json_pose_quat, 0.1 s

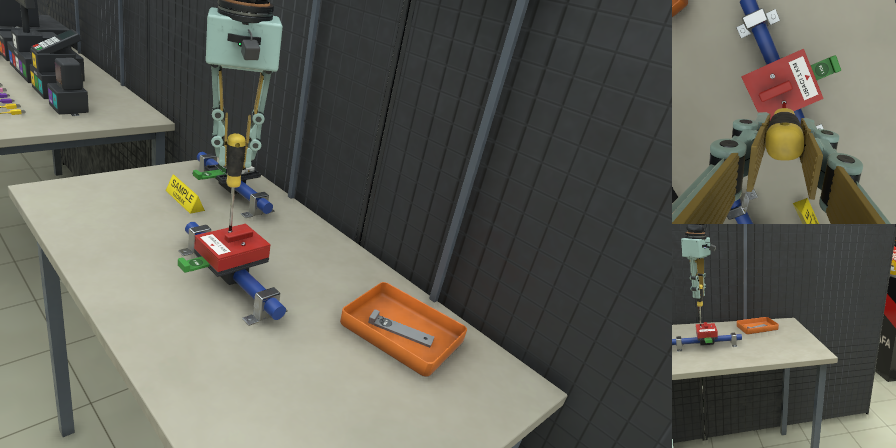R 928 -161 269, 1 0 -100, -92 40 0, 32. Base. Camera 526 -1027 651, 54 70 -47, 83 -53 16
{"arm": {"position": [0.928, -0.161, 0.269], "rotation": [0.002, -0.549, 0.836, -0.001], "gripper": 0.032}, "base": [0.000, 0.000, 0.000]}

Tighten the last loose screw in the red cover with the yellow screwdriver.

{"arm": {"position": [0.930, -0.161, 0.267], "rotation": [0.002, -0.386, 0.922, -0.001], "gripper": 0.023}}
